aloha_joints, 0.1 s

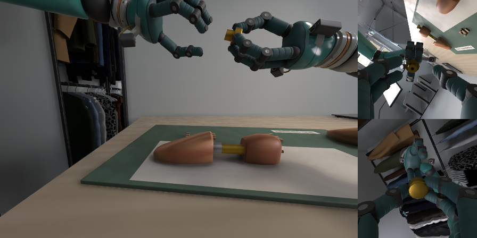R joints 129 95 -118 119 44 53 -112, 462 -116 253, 10 98 18, -41 20 -89, 19, tips 0 -19 145, 12 17 146, -12 17 147. L joints 120 69 -77 103 -21 45 58, 473 -38 255, -19 -91 -37, 86 3 -51, 42, tips 0 31 146, 12 -29 146, -12 -29 146. Torso joints 346. Base. Head 0 10. Camera 184 0 144, 98 0 -18, 0 -100 0
[2.099, 1.197, -1.337, 1.797, -0.365, 0.792, 1.009, 0.34, 0.000, 0.031, 0.146, 0.012, -0.029, 0.146, -0.012, -0.029, 0.146, 2.248, 1.655, -2.060, 2.074, 0.774, 0.932, -1.949, 0.15, 0.000, -0.019, 0.145, 0.012, 0.017, 0.146, -0.012, 0.017, 0.147, 0.346, 0.000, 0.000, 0.000, 0.000, 0.176]

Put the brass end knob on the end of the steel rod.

[2.230, 1.175, -1.446, 1.793, -0.539, 0.862, 1.082, 0.34, 0.000, 0.031, 0.146, 0.012, -0.029, 0.146, -0.012, -0.030, 0.147, 2.285, 1.721, -2.027, 2.047, 0.596, 0.902, -2.009, 0.03, 0.000, 0.003, 0.135, 0.012, -0.002, 0.138, -0.012, -0.001, 0.140, 0.346, 0.000, 0.000, 0.000, -0.001, 0.177]
